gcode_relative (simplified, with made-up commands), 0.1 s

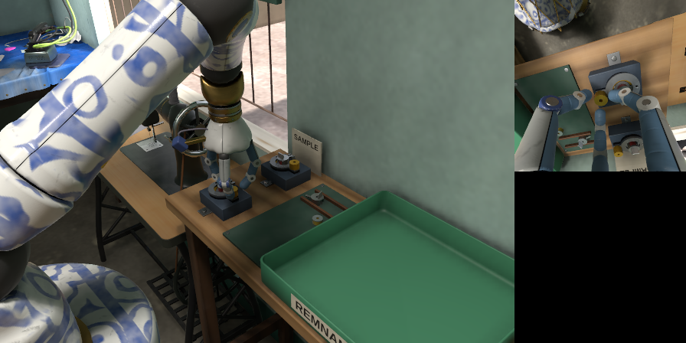R 517 193 65, 0 0 -100, 77 64 0, 29, tips 0 -23 147, 19 11 146, -20 11 147. Base. Camera 47 -451 588, 54 65 -53, 75 -66 -5

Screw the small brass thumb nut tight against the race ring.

G91 G1 X0.2 Y-0.1 Z-0.5 A-0.2 B0.0 C11.1 S29.9
